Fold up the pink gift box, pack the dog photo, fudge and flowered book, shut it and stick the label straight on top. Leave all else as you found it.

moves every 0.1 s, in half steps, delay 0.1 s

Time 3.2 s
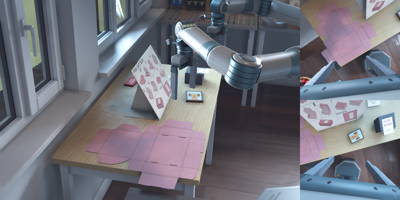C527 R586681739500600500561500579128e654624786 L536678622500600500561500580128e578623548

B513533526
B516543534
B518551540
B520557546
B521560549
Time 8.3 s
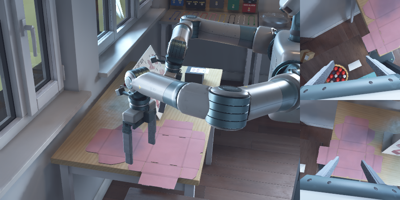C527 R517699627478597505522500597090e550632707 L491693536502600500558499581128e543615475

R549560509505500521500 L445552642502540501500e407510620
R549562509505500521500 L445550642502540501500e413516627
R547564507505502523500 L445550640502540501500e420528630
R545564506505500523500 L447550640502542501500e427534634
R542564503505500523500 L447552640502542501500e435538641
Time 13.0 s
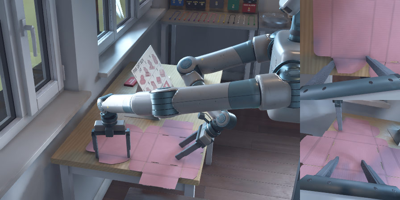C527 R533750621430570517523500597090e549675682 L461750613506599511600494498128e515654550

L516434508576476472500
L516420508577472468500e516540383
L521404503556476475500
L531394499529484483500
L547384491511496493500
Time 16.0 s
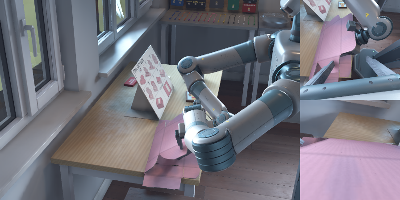C527 R533750621430570517523500597090e549675683 L551722591517582554599486491128e544648472

L472444521500484498500e486464511
L440418526500484500500e482454519
L414412526e480454519
L389416524500496500500e475456526
L372428524e469466534
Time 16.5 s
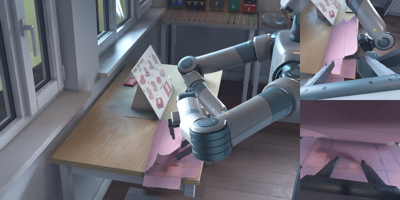C527 R534750621430570517523500597090e549674683 L538708595513582555599485500128e540639475

L364444524e466478539
L360462525e462488548
L364476524e461496552
R503510503 L368482523e459500555
R501500504499492496500e503502505 L368470523e461496561
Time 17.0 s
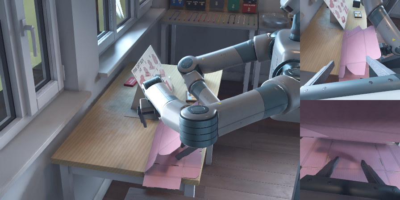C527 R533750621430570517523500597090e549674683 L511700599514582555599484499128e534636482

R504488507501480496500e493468530 L381456518e464488558
R522474513509458486500e486428546 L455464494499502504500e495488512
R546464520518440473500e483392557 L542486468500504508500e525494457
R568468527525430465500e486376561 L604524455500506510500e547508427
R579478531528426461500e499390574 L619552464503508512500e543522437
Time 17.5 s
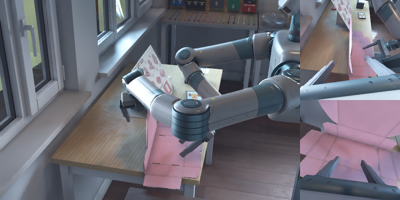C527 R537746623435576504498493600090e547665689 L499695598513583555599486498128e530634488

R581488537530424460500e512412579 L596584498502510510500e516536472
R577494539530424460500e520430586 L567610531502510508500
R578496541528424461500e520430569 L544626555499510506500
R577496537527424459500e519434555 L536630565499508506500
R577500529527424459500e509434522 L533624572500508508500
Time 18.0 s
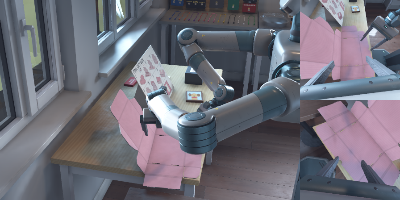C527 R554744631460591492442481579090e549646704 L516715601511583555599493491128e534642483

R570508516528424461500e496452501 L533618579502508510500
R558522494530424460500e479460454 L530610592502508510500
R542532476528428463500e470482423 L526598594502506508500
R527528473518450473500 L519566572501504506500
R512514483509474486500 L511534538
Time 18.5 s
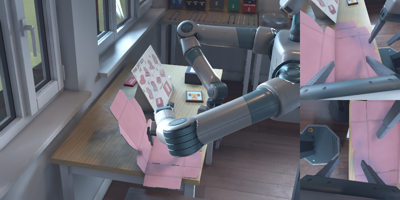C527 R566748631491600499406491532090e547637701 L522739619510583555599499485128e526656500

R507504494
L503498503
hold
hold
hold
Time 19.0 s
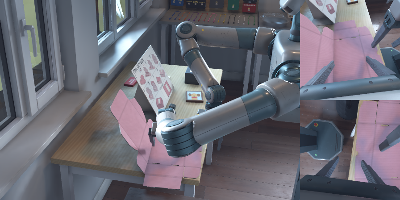C527 R567749630495600501404495526090e545636696 L523742622509583556599500485128e525659504

hold
R502498501 L500500502
hold
hold
L502498501
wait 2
R503500503500498500460 L497504503500500500460
R506500507500498500460 L489512507500498500460
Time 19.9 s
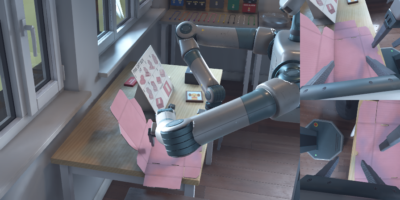C527 R567749630495600501404495526090e546636696 L522742622509583556599500485128e525659504

R506500507500498500460 L477522507500498500460
R503498505500500500460 L467528510500498500468
R502498501500500500460 L469534507
R502498500500500500485 L477536505
L488536501499500502500
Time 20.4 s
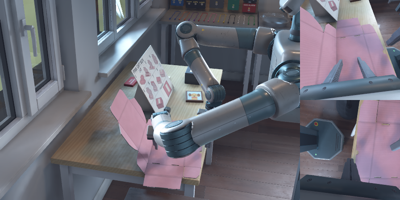C527 R567749631495600501403495525000e546636696 L517748623509583556599499486060e524663507

L496532501
L500522500
L502520500
hold
hold
